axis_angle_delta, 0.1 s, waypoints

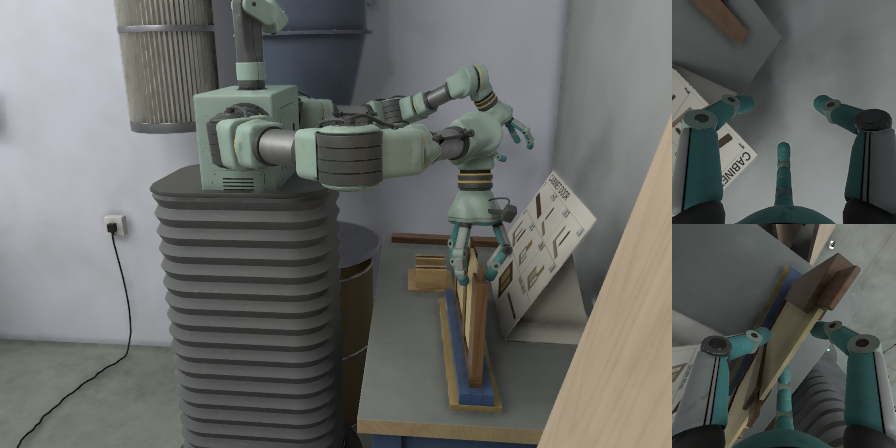R 502 -326 208, 2 -19 -98, -100 -1 -2, 58, tips 0 -26 147, 35 22 147, -37 21 147. L 685 352 315, 57 17 -80, 18 93 32, 75, tips 0 46 146, 40 -23 147, -39 -23 146. Base. Camera 382 -1265 600, -13 94 -31, 99 13 -2

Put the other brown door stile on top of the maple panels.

right position: -0.4 0.0 5.2; rotation: -0.17 -0.27 -0.95 0.3; gripper: 5.5; thumb: 0.0 -0.9 0.0; index: -0.4 -0.3 0.0; middle: 0.6 -0.3 0.0
left position: -7.2 2.5 -11.2; rotation: -0.37 0.88 0.29 17.5; gripper: 7.6; thumb: 0.0 0.0 0.0; index: 0.0 0.0 0.0; middle: 0.0 0.0 0.0
base: 0.0 0.0 0.0
